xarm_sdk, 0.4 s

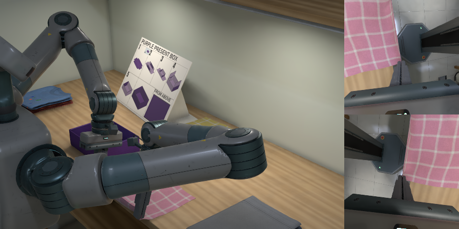R 345 -149 835, -21 12 -97, 98 0 -21, 2. L 344 77 836, -21 -10 -97, -98 0 21, 2. Base. Camera -379 -1306 1754, 54 73 -41, 80 -60 -3
right.set_servo_cartesian([344.7, -149.3, 835.0, -167.6, -6.5, 88.5])
right.set_gripper_position(12)
left.set_servo_cartesian([343.8, 77.3, 835.6, 167.5, -5.7, -88.6])
left.set_gripper_position(12)
base.move(0.0, 0.0, 0.0)

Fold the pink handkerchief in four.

right.set_servo_cartesian([357.4, -148.8, 868.8, -167.2, -6.1, 88.5])
right.set_gripper_position(0)
left.set_servo_cartesian([356.6, 78.1, 868.6, 166.7, -5.6, -88.5])
left.set_gripper_position(0)
base.move(0.1, 0.0, 0.0)
